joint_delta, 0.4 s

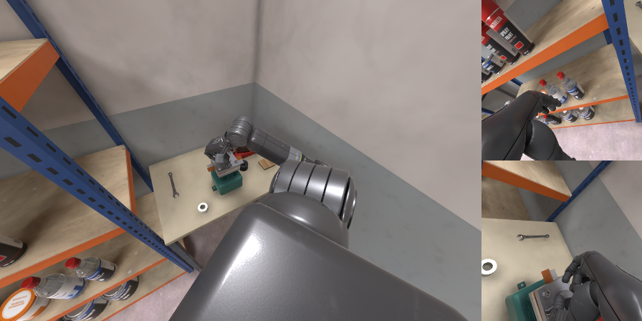R joints -15 48 22 130 45 -81 8, 345 -400 224, 1 -12 -99, 100 10 0, 11, tips 18 28 106, 17 66 108, 6 43 74, -10 40 66, -22 39 60. L joints -11 6 -3 136 5 -87 3, 329 198 143, 0 0 -100, -100 8 0, 96, tips 15 12 123, 21 -106 124, 4 -106 125, -13 -107 122, -28 -104 102. Torso joints 386. Base. Head -58 47. Camera 31 -69 717, 36 -57 -74, -85 -53 0

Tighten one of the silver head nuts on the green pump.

R510511507505515484506501t500500500i500500500m500500500r500500500l501500499 B500500500 E500500
